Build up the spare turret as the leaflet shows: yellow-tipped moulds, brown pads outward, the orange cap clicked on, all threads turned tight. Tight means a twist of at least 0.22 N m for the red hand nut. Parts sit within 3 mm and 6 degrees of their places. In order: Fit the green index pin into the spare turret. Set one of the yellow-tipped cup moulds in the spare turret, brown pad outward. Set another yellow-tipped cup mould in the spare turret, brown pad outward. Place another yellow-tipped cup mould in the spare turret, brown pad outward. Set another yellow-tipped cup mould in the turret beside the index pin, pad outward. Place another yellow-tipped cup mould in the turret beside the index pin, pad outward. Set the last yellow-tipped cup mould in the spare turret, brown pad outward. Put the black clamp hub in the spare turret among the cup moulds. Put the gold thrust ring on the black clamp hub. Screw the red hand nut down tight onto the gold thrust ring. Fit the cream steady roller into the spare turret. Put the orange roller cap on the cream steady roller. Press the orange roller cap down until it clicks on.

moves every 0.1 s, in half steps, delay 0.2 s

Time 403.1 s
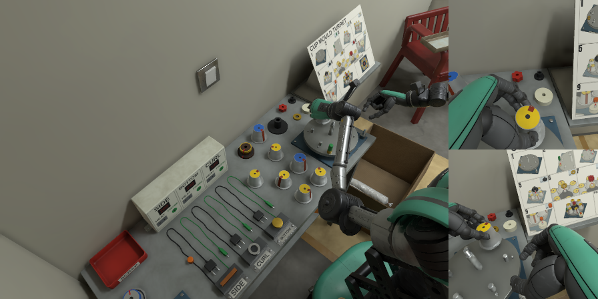C550 R616714466432571480472500596015t515525624i515568625m506543574r490540566l479539559e734678419 L576719477529583547585501447035t515482624i524432625m506431625r490457556l478458551e564698362

L500514502
L500512504
L500512504
L500512504
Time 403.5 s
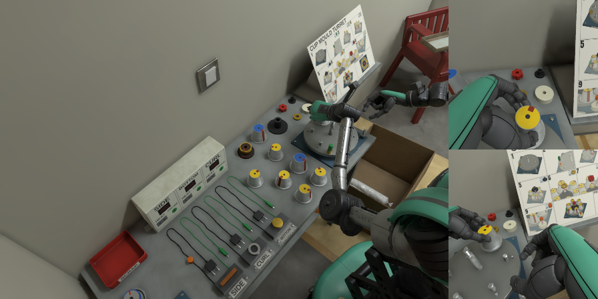C550 R617714466432571480472500596015t515525624i515568625m506543574r490540566l479539559e734678419 L576721477528584547585501447035t515482624i524432625m506431625r490457556l478458551e565698361

L500512504
L500510504
hold
Lt502469491m500516493
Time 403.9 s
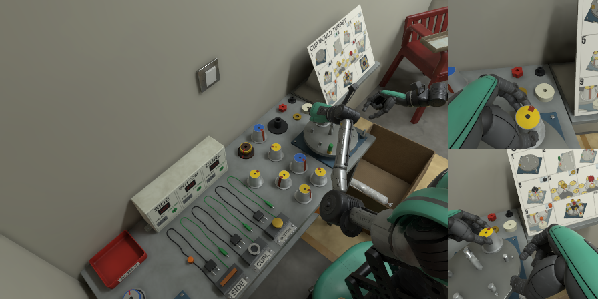C550 R617714466432571480472500596015t515525624i515568625m506543574r490540566l479539559e734678419 L576723477528583547585501447035t515482624i524432625m506431625r490457556l478458551e565699361

hold
hold
L500502504
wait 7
L500504504t500478495i499510498m499511496
L500506504t500493499i500503499m500503499
Lt500501500i500499500m500499500
L500502504t500501500i500499500m500499500
L502490504t500502500i500498500m500498500
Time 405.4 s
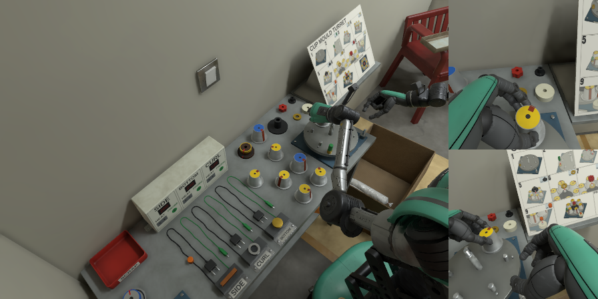C550 R617714466432571480472500596015t515525624i515568625m506543574r490540566l479539559e734678419 L576723477528583547585501447036t516483624i524432625m506431625r490457556l478458551e565699361

L500478504t500501500m500499500
L498470502500498500500t500504500i500495500m500495500
L490472496502496498500t500507500i500489500m500490500r500501502l500501501
L475482483504490498500i500488500m500489500r500502506l501502505
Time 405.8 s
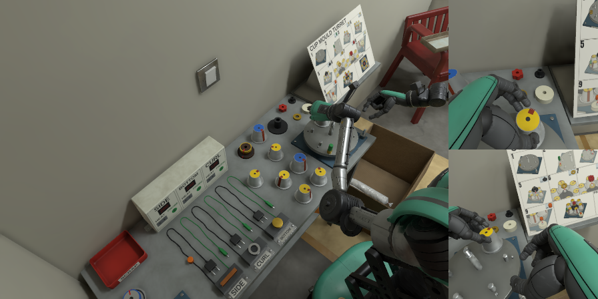C550 R617714466432571480472500596015t515525624i515568625m506543574r490540566l479539559e734678419 L576720477528584547585501447040t516485625i524429625m506429625r490457556l478458551e565698361

L459494467504486498500t500503500r500502504l501502504
L443502454504480496500r500502506l501501506
L430506444506476496500r500501505e454522429
L424512438508474496500l501500504e450520422
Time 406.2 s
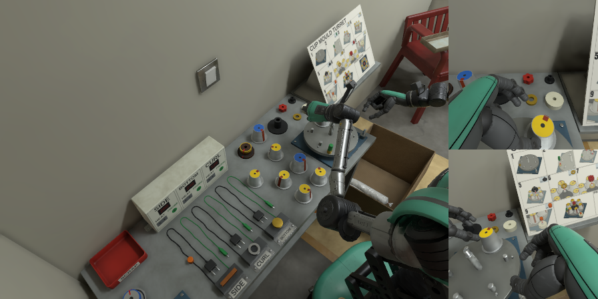C550 R617714466432571480472500596015t515525624i515568625m506543574r490540566l479539559e734678419 L570716471526582552589501454058t516491625i524417625m506417625r490459560l478460555e563700358

L422516436508472496500l500500502e459522419
L422520436508472496500r500500501e473524419
L422520438510472498500e477520419
L422524440510472500500e482516421
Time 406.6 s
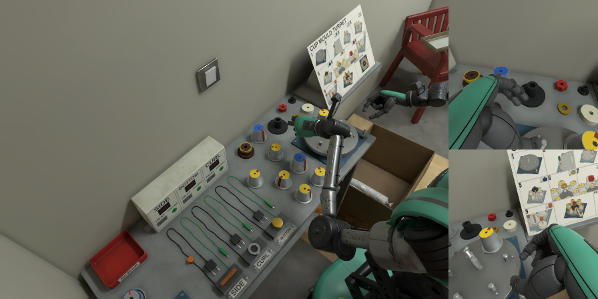C550 R616714466432571480472500596015t515525624i515568625m506543574r490540566l479539559e734678419 L554718458517578560596500473059t515490625i524417625m506417625r490460565l478461559e555704345

L424526442508474500500e484512424
L432526450506476498500e486508432
L443526460506480500500
L457524475504486500500
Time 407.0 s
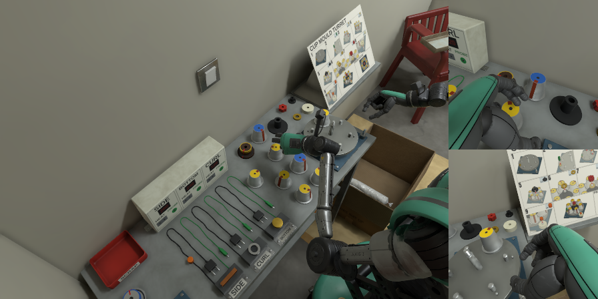C550 R617714466432571480472500596015t515525624i515568625m506543574r490540566l479539559e734678419 L537722445505573568600500492059t516490625i524417625m506417625r490460566l478461559e552708331

L472518487502490500500
L486512496
hold
hold
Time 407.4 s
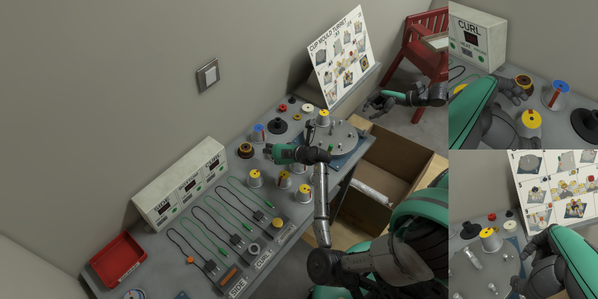C550 R617714466432571480472500596015t515525624i515568625m506543574r490540566l479539559e734678419 L529726439499571570600500501059t516490625i524417625m506417625r490460566l478461559e552709324

hold
L498508508
L496514514
L493522518
L493526522
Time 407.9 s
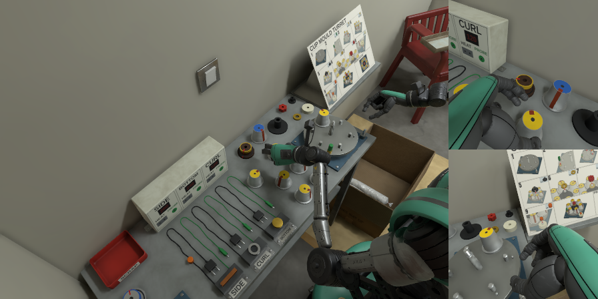C550 R617714466432571480472500596015t515525624i515568625m506543574r490540566l479539559e734678419 L528727440499571570600500501059t516490625i524417625m506417625r490460566l478461559e552709325

L493532520
L494534514t499497500i499503500m500503500
L496528508t499495500i499505500m500505500
L500520506m500505500
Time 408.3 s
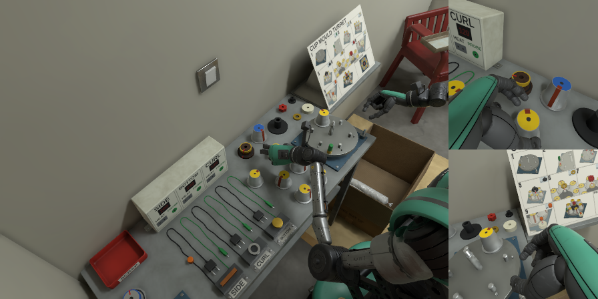C550 R617714466432571480472500596015t515525624i515568625m506543574r490540566l479539559e734678419 L527732443499571570600500501058t515490625i524417625m506417625r490460566l478461559e553709327

L500512504t500496500i500505500m500505500
Lt500496500i500505500m500505500
Lt500496500i500505500m500505500
Lt500496500i500505500m500505500
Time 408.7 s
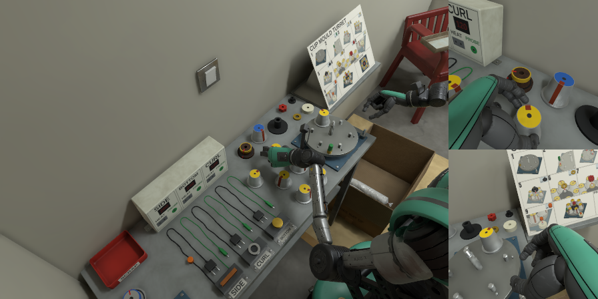C550 R617714466432571480472500596015t515525624i515568625m506543574r490540566l479539559e734678419 L527735444499571570600500501047t515485625i523423625m506423625r490460566l478461559e554709328

Lt500501500i500505500m500505500
Li500505500m500505500
Li500505500m500499500
Li500505500
Lt500497500i500501500m500501500
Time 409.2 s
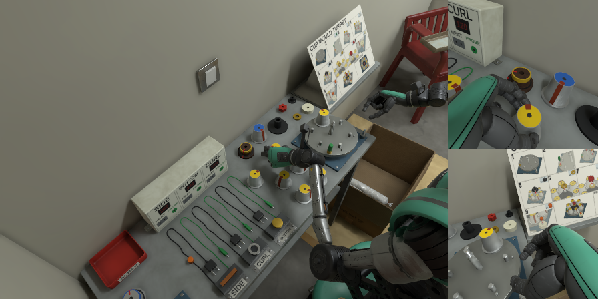C550 R617714466432571480472500596015t515525624i515568625m506543574r490540566l479539559e734678419 L526735444499571570600500501040t515485625i523430626m506429626r490460566l478461559e554709327

Lt501486498i499505498m500508498r500500499l501500499
L502502504t501483497i499507498m500509498r500500497l501500497
L504492506t501483497i499508498m500508498
L510478508t501481496i499510497m500509497r500500497e490494490
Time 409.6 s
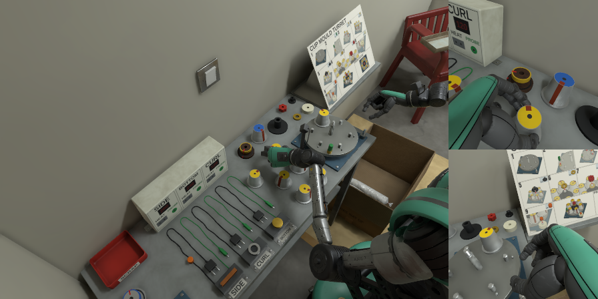C550 R617714466432571480472500596015t515525624i515568625m506543574r490540566l479539559e734678419 L526735444499571570600500501038t515484625i523432626m506430625r490460565l478461559e554709328

L524462515t502478495i499512497m499511496r500500497l501499498e492494500
L541456523500502500500t503475494i499513496m499513495l501499498
L559450534t504472493i498514496m499514495r500500497l500499498
L569448540500502500500t504469491i498515495m500515494r500499497l500500498
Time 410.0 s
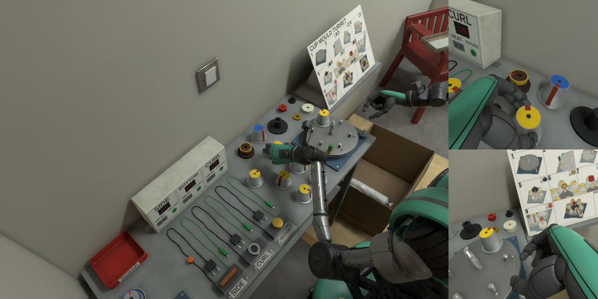C550 R616714466432571480472500596015t515525624i515568625m506543574r490540566l479539559e734678419 L529731445499571570600500501036t514482624i524432625m506430625r490460562l479460556e553709329

L579452544500504500500l500500498
L581456545r500499498l500499498e517494541
L583464545500504498500r500499498l500499498e501482544
L579472544e505482542
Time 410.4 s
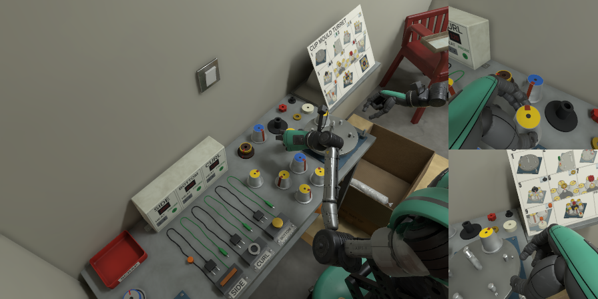C550 R617714466432571480472500596015t515525624i515568625m506543574r490540566l479539559e734678419 L543720452500571570600500499035t514482624i524433625m506430625r490459558l479460553e558709339

L571490540500502500500e517492531
L559506534500502500500r500499499e523500519
L539520523e512506504
L518522511e504508490
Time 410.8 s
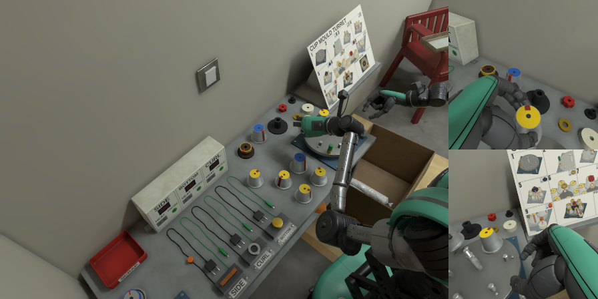C550 R616714466432571480472500596015t515525624i515568625m506543574r490540566l479539559e734678419 L559714461502571570600500498035t514482624i524433625m506430625r490458557l478459551e562705350

L504518506500502500500e496508484
hold
L500504502
hold
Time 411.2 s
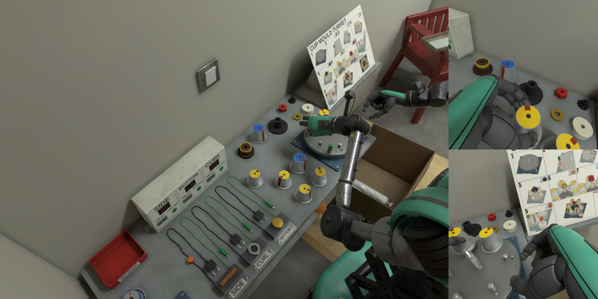C550 R616714466432571480472500596015t515525624i515568625m506543574r490540566l479539559e734678419 L564718464502571570600500496035t514482624i524433625m506430625r490458556l478459551e565705352

hold
L502504504498498498500
L502504504494498498500
L502504504492498498500t505470491r499499500
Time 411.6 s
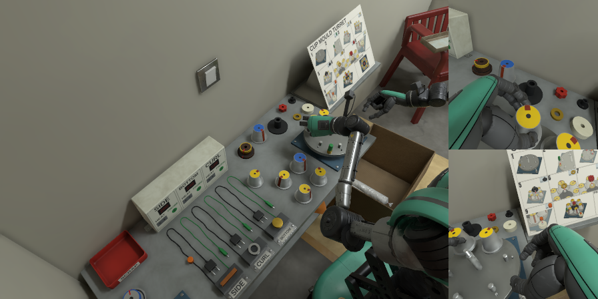C550 R617714466432571480472500596015t515525624i515568625m506543574r490540566l479539559e734678419 L564718463503571570600500496035t514482624i524433625m506430625r490458556l478459551e565705352

L502504504492498500500
L502508504
L502510502
L500512502
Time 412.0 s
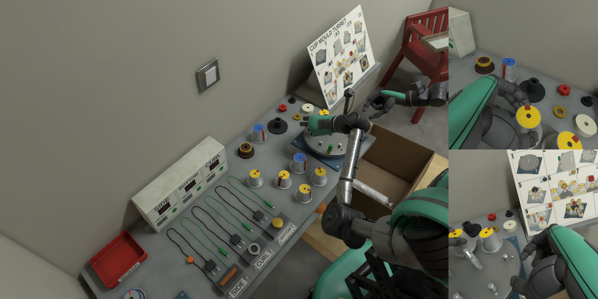C550 R617714466432571480472500596015t515525624i515568625m506543574r490540566l479539559e734678419 L565719463502574567600499498035t515482624i524433625m506430625r490457556l478459551e566705354

L500514502
L502516504
L502512504
L502512504
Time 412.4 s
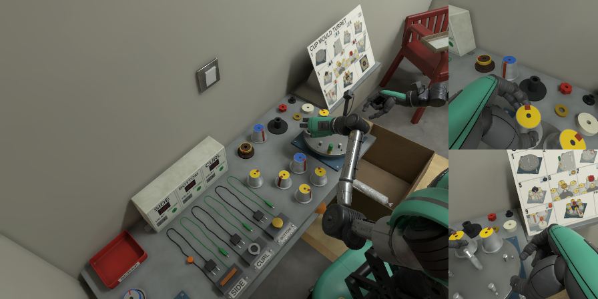C550 R616714466432571480472500596015t515525624i515568625m506543574r490540566l479539559e734678419 L564721463502575567600499498035t516482624i524432625m506430625r489457556l478459551e566705353

L502512504
L502514504
L502512504
hold
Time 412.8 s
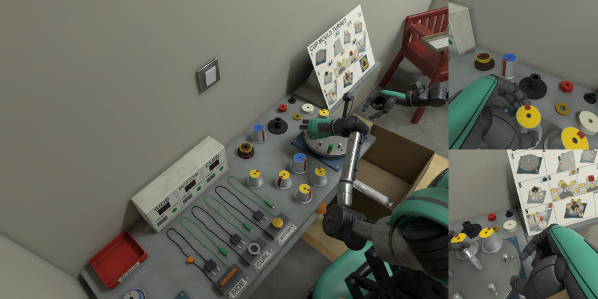C550 R616714466432571480472500596015t515525624i515568625m506543574r490540566l479539559e734678419 L565723463502574567600499498035t515482624i524432625m506430625r489457556l478459551e567706353

L500504502
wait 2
Rt500499501i500502501m500500502
Rt500491502i500511502m499501510
Rt500478502i503523502m498515535
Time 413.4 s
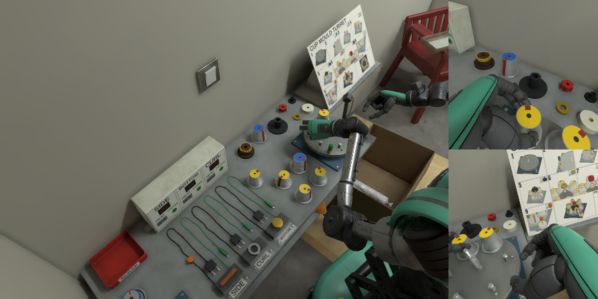C550 R617714466432571480472500596015t515525624i515568625m506543574r490540566l479539559e734678419 L565724463502574567600499498035t515482624i524433625m506430625r489457556l478459551e567706353

Rt500469499i506530499m497544547
Rt500472497i506524497m499558538
Rt500482497i506515497m502543516
Rm503524502 Lt503470492
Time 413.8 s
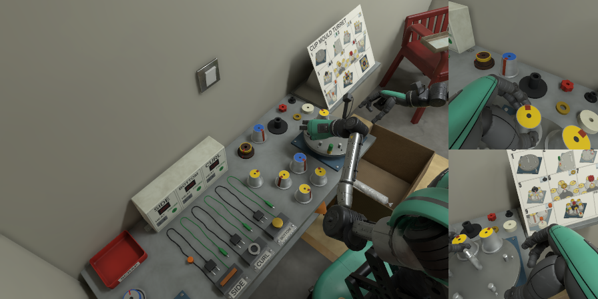C550 R617714466432571480472500596067t515500626i519596627m504569618r490540566l479539559e734678419 L565724463502574567600499498035t516482624i524433625m506431625r489457556l478459551e567706353

Rm502510499
hold
Rt500505501i500492501m500492500 L500504504t501484497i499508498m500508498
Rt500511501i500486501m500487500 Lt500499500i500500501m500500501
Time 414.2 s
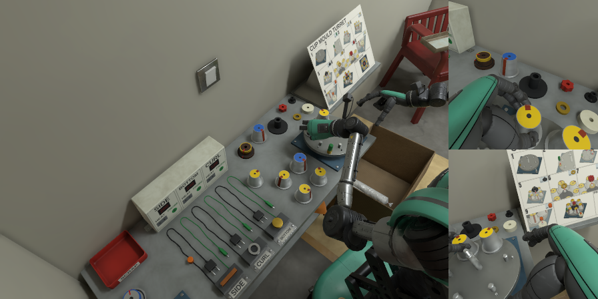C550 R617714466432571480472500596096t515488623i524606624m506605625r490540566l479539559e734678419 L565724463502574567600499498035t515482624i524433625m506431625r489457556l478459551e567706353

Rt500515501i500486500m500487500 Lt500501500i500499500m500499500
Rt500513500i500489500m500488500 Lt500501500i500498500m500498500
Rt500512500i500495500m500495500 L502504506t500501499i500498499m500498499
Rt500506500i500494500m500495500 Lt500502500i500497500m500497500
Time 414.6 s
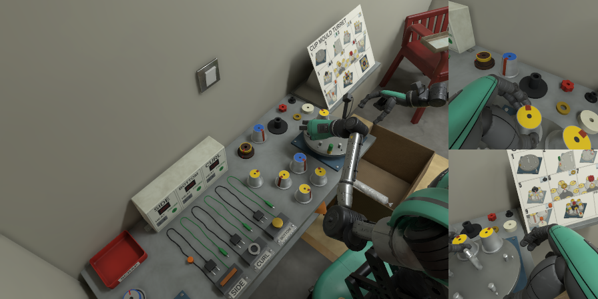C550 R617714466432571480472500596076t515501624i524591625m506592625r490540566l479539559e734678419 L564724463502574567600499498039t515485624i525431626m507429625r489457556l478459551e567706353

Ri500499500m500499500 Lt500506500i500490500m500491500r500502503l500501502
Rt500507500i500496500m500496500r500500499l500500499 Lt500504500i499490500m500491500r500501503l501502505
Rt500501500i500499500m500499500r499500500l500500501 Lt500502500i499492500r500502507
Rt500506500i500496500m500497500r500500499l500500499 Lt500499500l500501503
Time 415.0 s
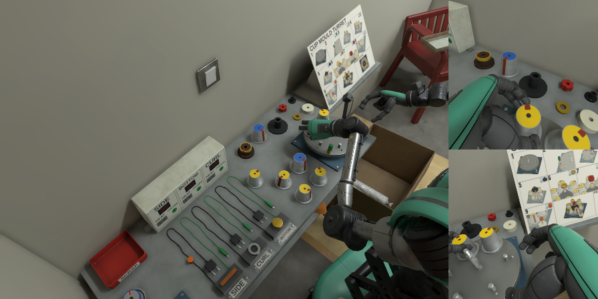C550 R617714466432571480472500596062t515509624i524585625m506586625r490540566l479539559e734678419 L565724463502574567600499498049t515488624i525424625m507423625r490458558l478459552e567706353

Rt500498500i500499500r500500501l500500501 Lr500500503l500500502
Rm500499500 Lr500500502l500500502
L500494504r500500502
Rt500499500 L500480504l501500502
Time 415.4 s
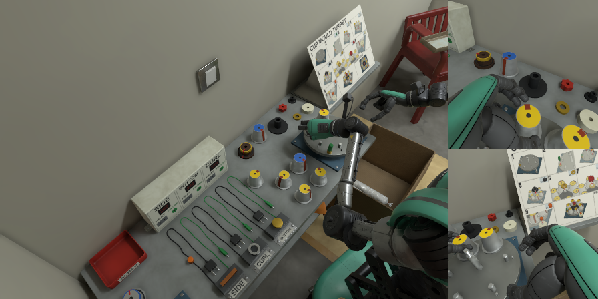C550 R617714466432571480472500596056t515512624i523583625m506583625r490540566l478539559e734678419 L565724463502574567600499498054t515488624i524419625m507418625r490459563l478461557e567706353

R496500498 L500472502498502500500r500500502
R488496486500498500500 L498472498500504500500e478498489
R473490471500496500500 L492476488500510500500
R457482453500492500500 L483480473500518500500
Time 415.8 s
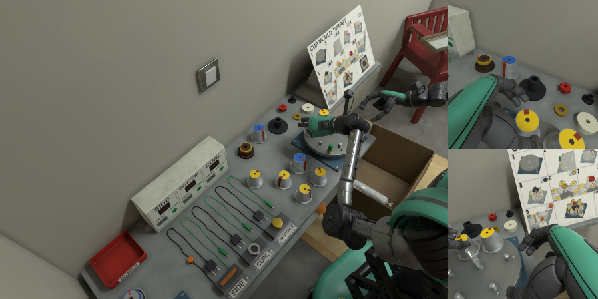C550 R616713465432571480472500596058t515510624i523583625m506584625r490540567l478539560e734679419 L565719463503575566600499497054t515488624i524419625m507418625r490459566l479461559e567705353

R444482438500490500500 L475486455502526500500
R434484426500490500500 L468490441502532500500
R427492420500488500500 L464494435502534500500
R427500418500486500500 L464496433502536500500e426486386
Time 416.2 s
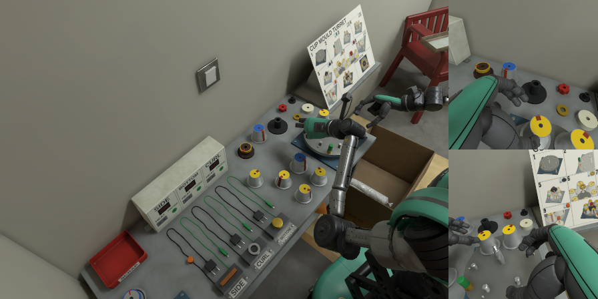C550 R606710454433571477467500594058t515510624i523583625m506584625r490540567l478539560e730684419 L561715456512574566598499483054t515488624i524419625m507418625r490459566l479461559e559706346

R427514418500486500500 L466498435502538500500e426472384
R427524420498488500500 L468498437502538500500e432462384
R430536424498488500500 L468500437502538498500e438452386
R432546426500488500500 L466502435500538498500e440436388
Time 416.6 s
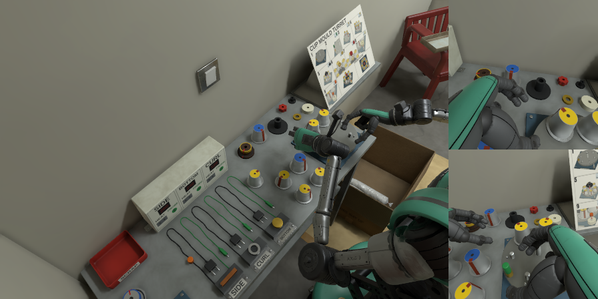C550 R591710436436571471458500591058t515510624i523583625m506584625r490540567l478539560e717697419 L555714441529573561590500457054t515488624i524419625m507418625r490459566l479461559e546704326

R438550432500488500500 L466502435500536498500e445422390
R446552444500490500500 L466500435502536498500
R459546459500494500500 L468502435502534498500
R471536473498496500500 L468502441502530498500
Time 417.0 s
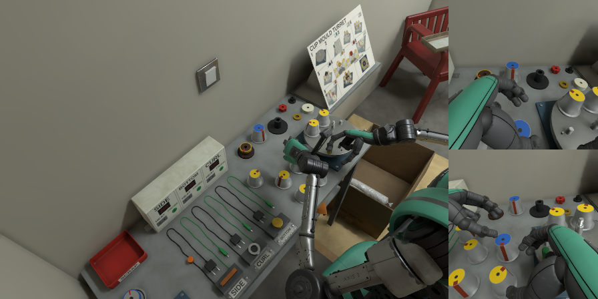C550 R577719420439571465451500587058t515510624i523583625m506584625r490540567l478539560e703708414 L548714426546572552576499435054t515488624i524419625m507418625r490459566l479461559e535693306

R484524487498496500500 L475504455500524498500
L481504469500518500500
R500506504 L490504484500510500500
L496502496
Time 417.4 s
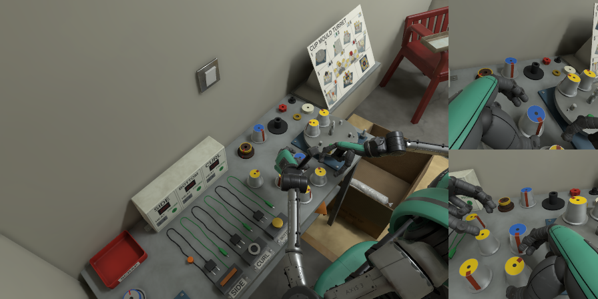C550 R571725414440571463448500585058t515510624i523583625m506584625r490540567l478539560e697712410 L543713413556571543561499421054t515488624i524419625m507418625r490459566l479461559e528677291

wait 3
R500502504
hold
hold
L504502504
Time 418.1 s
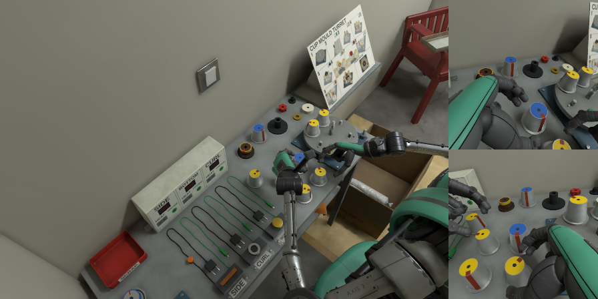C550 R571726414440571463448500585058t515510624i523583625m506584625r490540567l478539560e697712410 L542713411557571541559499419054t515488624i524419625m507418625r490459566l479461559e527673289

hold
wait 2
R496506502
R488512502
R480520505
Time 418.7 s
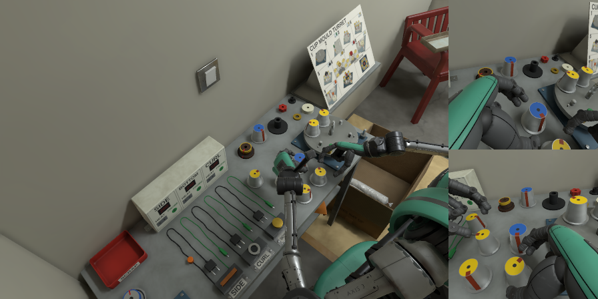C550 R571726414440571463448500585058t515510624i523583625m506584625r490540567l478539560e697712410 L542713411557571541559499419054t515488624i524419625m507418625r490459566l479461559e527673289

R476528505
R480534505
R484534502500500502500t500503500i500497500m500497500
R492530504t500505500i500495500m500495500
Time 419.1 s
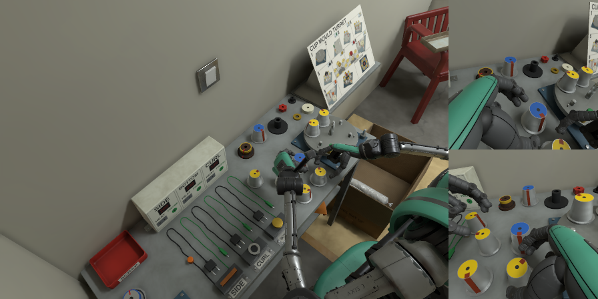C550 R567729414440571463448501585058t515510624i523583625m506584625r490540567l478539560e694713410 L542713411557571541559499419054t515488624i524419625m507418625r490459566l479461559e527673289

R496522504t500505500i500495500m500495500
R500512502t500505500i500495500m500495500
R500506502t500504500i500495500m500495500
Rt500504500i500495500m500495500
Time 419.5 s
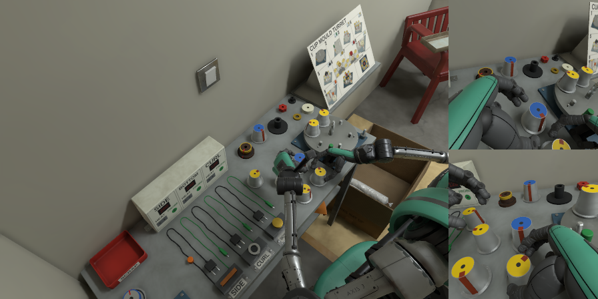C550 R565735414439570463448500585050t515514624i523578625m506579625r490540567l478539560e693714408 L542713411557571541559499419054t515488624i524419625m507418625r490459566l479461559e527673289

Rt500504500i500495500m500495500
Rt500499500i500495500m500495500
Ri500495500m500501500
Rt500506499i500498499m500498499r500500499
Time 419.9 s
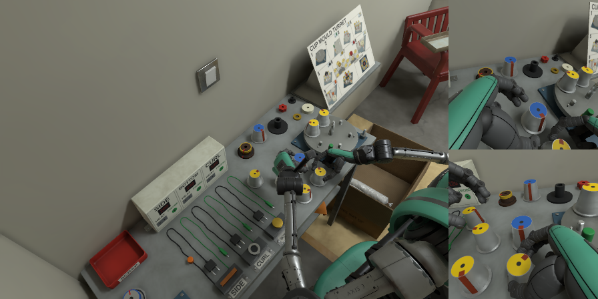C550 R565735414439570463448500585041t515518624i523573625m506574625r490540567l478539560e692714408 L542713411557571541559499419054t515488624i524419625m507418625r490459566l479461559e527673289

Rt501520496i499494498m500493497r500500497l501501498
Rt502531492i499489497m500486496
Rt503532490i498486496m499485495r500500497l501500497
R502500504t503531491i498485496m499484495r500500497l501500497
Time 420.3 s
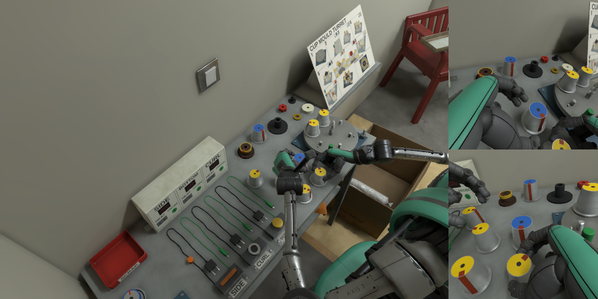C550 R565735414440571463448500585037t515519624i523570625m506573625r490540565l479539559e692714408 L542713411557571541559499419054t515488624i524419625m507418625r490459566l479461559e527673289

R504488504t502527493i498486497m499485496r500500497
R508472506t502521495i499489498m500488497r500500497l500500498e496498506
R524452509t502523494r500500497l500500498e510492514
R545442517t503527493i499487497m500486496l500500498e529486517
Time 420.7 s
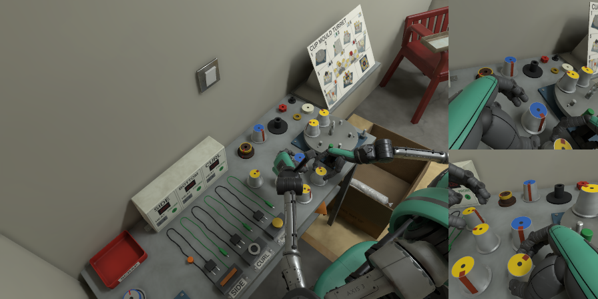C550 R565734414440571463448500585036t515520624i523570625m506572625r490540561l479540556e693714408 L542713411557571541559499419054t515488624i524419625m507418625r490459566l479461559e527673289

R567444532500504500500t503530491i499486496m500485494r500501497l500501498e549478518
R581450543500508500500t503531491i498485496m500484494l500501498
R586460555500518500500l500501498
R582470565500528500500t504531491r500501499
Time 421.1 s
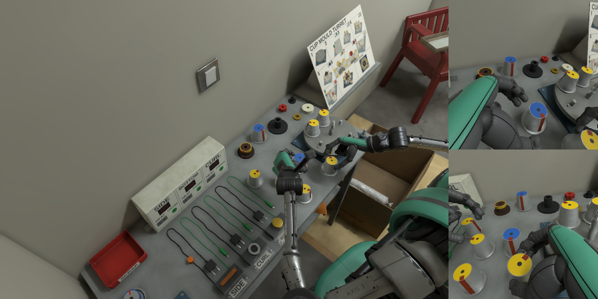C550 R576722419439571465450500586036t515520624i524570625m506573625r490540558l479540553e700710412 L542713411557571541559499419054t515488624i524419625m507418625r490459566l479461559e527673289

R570480572500536500500
R558484576498538500500
R544490579498538500500i499485496r499501499l500501499e505506484
R535496583500538500500e490512486
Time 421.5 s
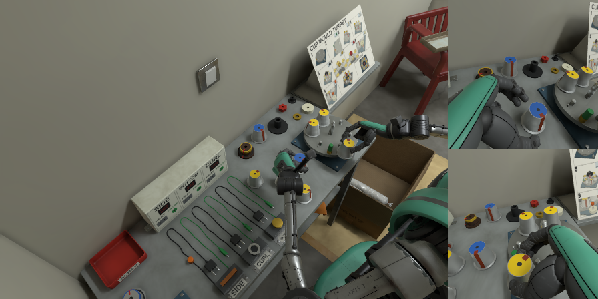C550 R591715432433571478468499595036t515520624i523570625m506572625r490541557l478541552e714704412 L542713411557571541559499419054t515488624i524419625m507418625r490459566l479461559e527673289

R527498585500540500500e474522487
R519500585500540500500e460526491
R509504586500538500500e448530498
R501506588500538500500e438530502
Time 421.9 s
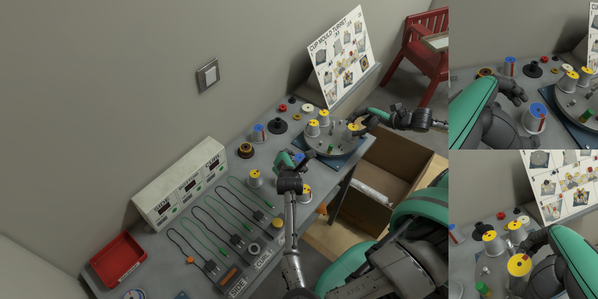C550 R598714450429570497496500600036t515520624i524570625m507572625r490542556l478542551e714705409 L542713411557571541559499419054t515488624i524419625m507418625r490459566l479461559e527673289

R495510582500534500500e434526506
R490512572500530500500e436520506
R490516550500522500500
R493514530500514500500
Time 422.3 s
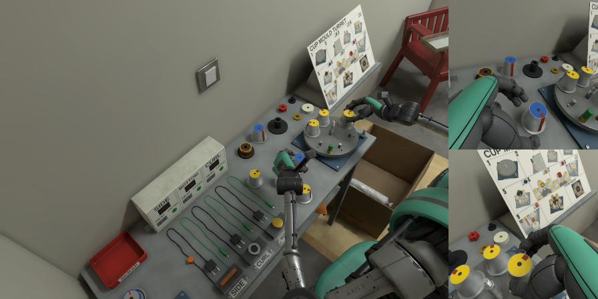C550 R597715467431570515521500598036t515520624i524570625m507572625r490542556l478542551e704710410 L542713411557571541559499419054t515488624i524419625m507418625r490459566l479461559e527673289

R498510514500508500500 L502504504
R500504506
L502502504
hold
